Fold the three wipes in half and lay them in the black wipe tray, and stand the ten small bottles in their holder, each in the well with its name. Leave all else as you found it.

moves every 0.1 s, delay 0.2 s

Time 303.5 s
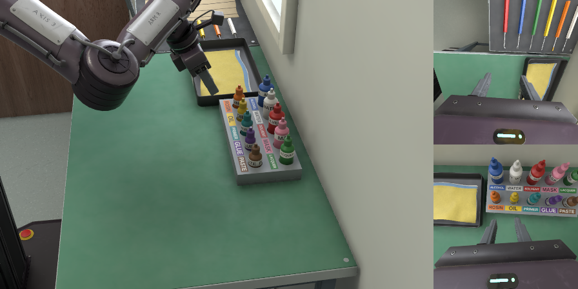C538 R499676527541591512528500404037e457619446 L451670613520598502597479515060e378579651

R490495486500499500540e502491487 L499499499500500500540
R482492475500499500540e503481473 L499499499500500500540
R480491469500498501540e501476468 L499498498500500500540
R481492469500497502540e498475468 L499498498500500500540
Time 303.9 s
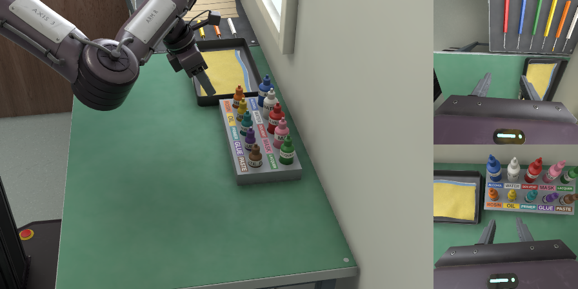C538 R496674524541591512529499404049e457617444 L451670613520598502597480515060e378579651

R484493471500497502539e497474470 L499499499501500500532
R487494473499497501500e496474472
R489496475499497501500e493478475
R490497476500497502500e489484477
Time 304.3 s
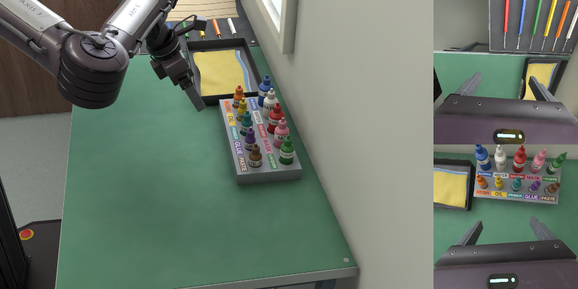C538 R488671509539591513533499406110e456603426 L451669613520598503597480515100e379579651

R491498478500497502500
R494498481500497501500
R495499484500498501500
R496499486499498501500
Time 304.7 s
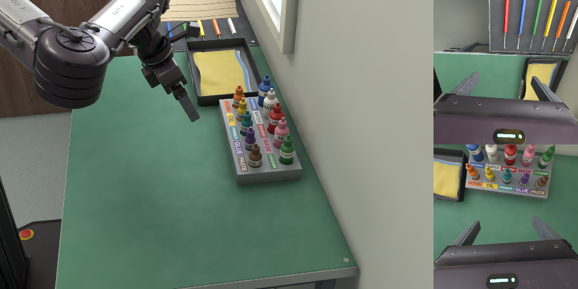C538 R485670501536592514537500407110e452599419 L451669613520598503597480515110e379579651

R497499489
R498499491500499500500
R498499495
hold
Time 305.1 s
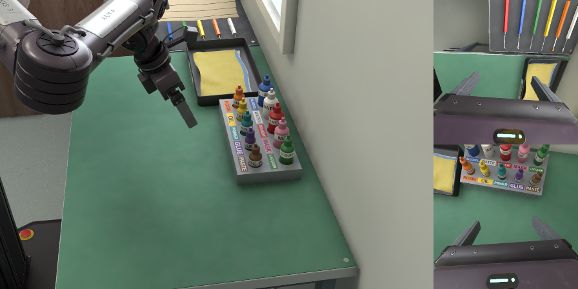C538 R484670495535593514539500408110e448597413 L451669613520598503597480515110e379579651

hold
hold
R499500499
hold
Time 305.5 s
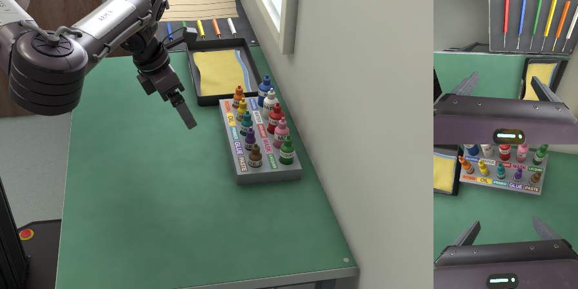C538 R484670495535593515540500408110e446597412 L451669613520598503597480515110e379579651

hold
hold
hold
hold
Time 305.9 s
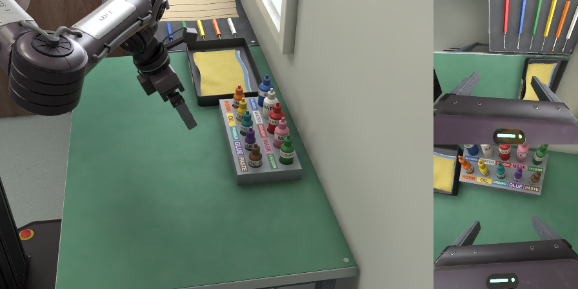C538 R484670494535593515540500408110e446597412 L451669613520598503597480515110e379579651

done
